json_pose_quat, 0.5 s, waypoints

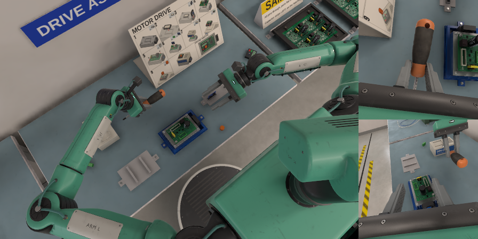R 401 -100 220, 16 89 -43, 98 -18 0, 52. L 575 75 126, -4 -55 -83, -100 9 -1, 26. Base. Camera 174 228 1064, 27 -22 -94, -62 -79 1
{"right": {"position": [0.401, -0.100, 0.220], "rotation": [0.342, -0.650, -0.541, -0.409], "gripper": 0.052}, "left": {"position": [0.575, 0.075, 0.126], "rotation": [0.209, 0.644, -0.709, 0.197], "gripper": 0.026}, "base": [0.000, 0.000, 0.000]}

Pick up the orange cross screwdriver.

{"left": {"position": [0.471, 0.019, 0.158], "rotation": [0.280, 0.602, -0.708, 0.243], "gripper": 0.010}}
